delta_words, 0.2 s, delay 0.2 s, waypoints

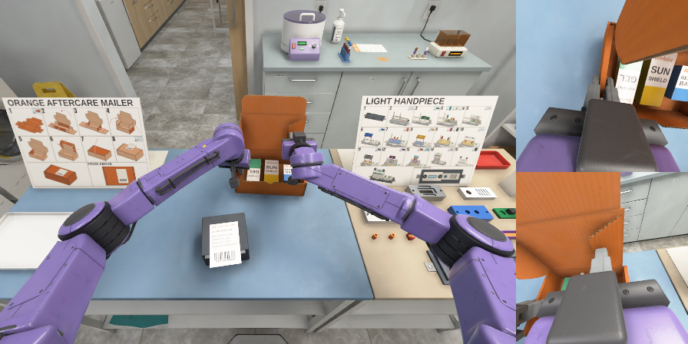R 113 473 567, -3 35 94, 100 0 4, 0. L -69 572 515, 3 93 37, 100 0 -9, 13. Base. Head 0 49. Camera 628, 0 75 66, 100 0 0

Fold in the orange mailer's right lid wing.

R left 4 down 4 away 34 tipaway 1 cw 5 open 1 L right 1 down 6 tipaway 1 close 5 B500500500 E498499
